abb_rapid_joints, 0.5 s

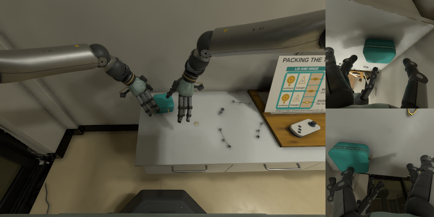R joints 113 21 -127 90 -44 36 -36, 556 -53 89, -15 33 -93, -93 -37 2, 126, tips 0 -73 146, 23 93 136, 0 73 147, -23 94 136. L joints 99 35 -110 90 -41 19 -17, 619 54 79, 11 -56 -82, 98 18 1, 112, tips 0 67 146, 23 -100 131, 0 -62 148, -23 -99 133. Torso joints 280. Base. Head 0 50. Camera 131 0 579, 64 0 -77, 0 -100 0
T_ROB_R: MoveAbsJ [113.5,21.3,-127.0,89.7,-44.2,36.3,-35.8], vmax, fine, tool0;
T_ROB_R: g_MoveTo 126.1;
T_ROB_R: Set_thumb [0.0,-72.6,145.6];
T_ROB_R: Set_index [23.0,93.2,136.3];
T_ROB_R: Set_middle [0.0,72.5,146.7];
T_ROB_R: Set_ring [-23.0,93.9,136.1];
T_ROB_L: MoveAbsJ [98.6,35.4,-110.4,90.2,-40.7,19.2,-17.3], vmax, fine, tool0;
T_ROB_L: g_MoveTo 111.8;
T_ROB_L: Set_thumb [0.0,67.4,145.9];
T_ROB_L: Set_index [23.0,-100.3,130.9];
T_ROB_L: Set_middle [0.0,-62.1,147.5];
T_ROB_L: Set_ring [-23.0,-98.6,132.8];
Set_torso [280.2];
Set_base [0.0,0.0,0.0];
Set_head [0.1,50.1];

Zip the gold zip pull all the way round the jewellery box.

T_ROB_R: MoveAbsJ [117.2,15.5,-127.5,98.4,-49.8,32.9,-36.0], vmax, fine, tool0;
T_ROB_R: Set_thumb [0.0,-75.3,144.6];
T_ROB_R: Set_index [23.0,102.2,129.9];
T_ROB_R: Set_middle [0.0,73.7,146.9];
T_ROB_R: Set_ring [-23.0,102.0,129.7];
T_ROB_L: MoveAbsJ [98.6,35.4,-110.4,90.2,-40.8,19.3,-17.3], vmax, fine, tool0;
T_ROB_L: g_MoveTo 114.4;
T_ROB_L: Set_thumb [0.0,67.6,144.7];
T_ROB_L: Set_index [23.0,-102.7,128.9];
T_ROB_L: Set_middle [0.0,-64.8,147.0];
T_ROB_L: Set_ring [-23.0,-103.1,129.3];
Set_base [-0.2,-0.1,0.0];
Set_head [-0.1,50.1];
